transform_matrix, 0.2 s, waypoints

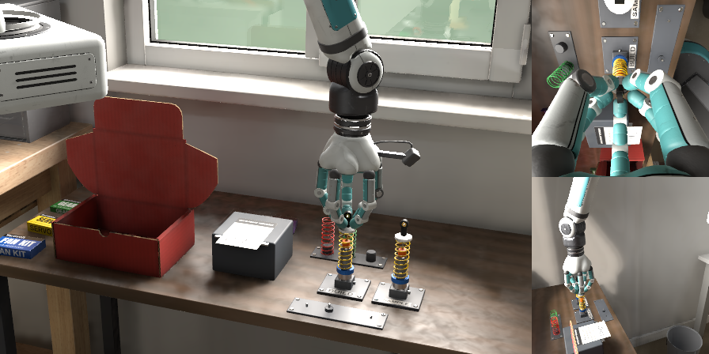R 591 -89 137, 0 0 -100, -94 34 0, 18, tips 0 -17 147, 17 -5 146, 10 14 146, -10 13 146, -17 -5 147. Base. Camera -226 -966 661, 55 75 -36, 81 -59 1
matrix: -0.337 -0.941 -0.001 0.591 -0.941 0.337 -0.005 -0.089 0.005 -0.001 -1.000 0.137; gripper: 0.018; thumb: 0.000 -0.017 0.147; index: 0.017 -0.005 0.146; middle: 0.010 0.014 0.146; ring: -0.010 0.013 0.146; little: -0.017 -0.005 0.147
base: 0.000 0.000 0.000

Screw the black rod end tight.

matrix: -0.345 -0.939 -0.002 0.590 -0.939 0.345 -0.005 -0.089 0.005 0.000 -1.000 0.136; gripper: 0.011; thumb: 0.000 -0.012 0.147; index: 0.013 -0.004 0.147; middle: 0.008 0.011 0.147; ring: -0.008 0.011 0.147; little: -0.012 -0.004 0.147
